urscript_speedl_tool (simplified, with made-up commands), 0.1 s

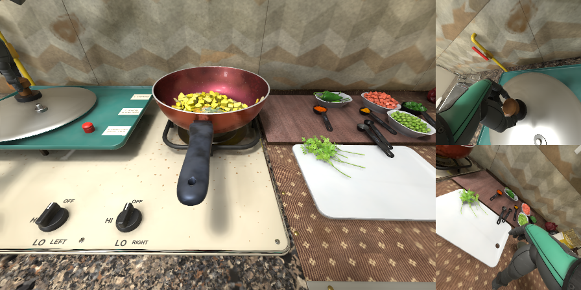R 451 200 173, 0 100 0, 0 0 100, 96, tips 15 -12 123, 21 106 124, 4 106 125, -13 107 122, -28 104 102. L -488 171 437, -1 100 0, 64 0 -77, 21, tips 14 -22 125, 16 -72 125, 7 -44 75, -9 -41 67, -21 -40 60. Base. Head 0 24. Camera 305, 0 65 76, 100 0 0

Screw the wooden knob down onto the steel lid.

right: speedl(in_tool([0.000, 0.000, 0.000, 0.00, 0.00, 0.00]), a=5)
right: rq_move(0)
right: set_thumb([0.000, 0.000, 0.000])
right: set_index([0.000, 0.000, 0.000])
right: set_middle([0.000, 0.000, 0.000])
right: set_ring([0.000, 0.000, 0.000])
right: set_little([0.000, 0.000, 0.000])
left: speedl(in_tool([0.000, 0.000, 0.000, 0.00, 0.00, 0.00]), a=5)
left: rq_move(242)
left: set_thumb([-0.027, -0.009, 0.008])
left: set_index([0.027, 0.012, 0.008])
left: set_middle([0.000, 0.000, 0.000])
left: set_ring([0.000, 0.000, 0.000])
left: set_little([0.000, 0.000, 0.000])
set_base([0.000, 0.000, 0.00])
set_head([0.00, 0.00])
